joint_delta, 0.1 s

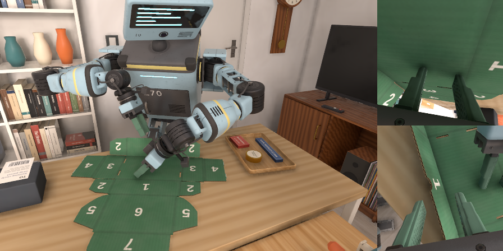R joints 121 29 -83 118 82 -69 -3, 452 12 98, 16 45 -88, 98 2 18, 42. L joints 120 29 -99 80 125 -54 118, 580 38 18, -9 -65 -75, 99 -14 0, 37. Torso joints 301. Base. Camera 1199 280 494, -89 -12 -43, -14 99 2

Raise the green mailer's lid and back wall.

R499499500499500500500500 L493494494497496502498501
